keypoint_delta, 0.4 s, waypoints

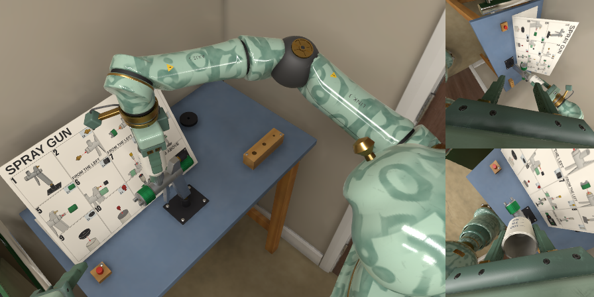R -150 629 486, 1 100 0, -43 1 90, 53. L -204 579 196, 0 64 77, -33 -73 60, 60. Base. Camera 905, 0 78 63, 100 0 0

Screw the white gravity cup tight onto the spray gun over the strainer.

R499501499442501507560498498 L500500500 B500500500
